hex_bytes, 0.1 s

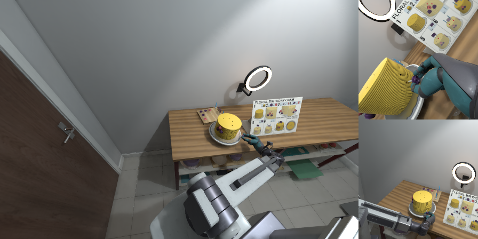R 475 712 532, -77 19 60, 63 24 73, 21, tips 15 28 122, 24 63 122, 6 65 123, -8 29 65, -18 31 58. Base. Camera 1655, 0 71 71, 100 0 0

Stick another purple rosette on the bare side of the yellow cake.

7FB80581383B8077F3F0F800800800800800800800800800800800800800800800800800800
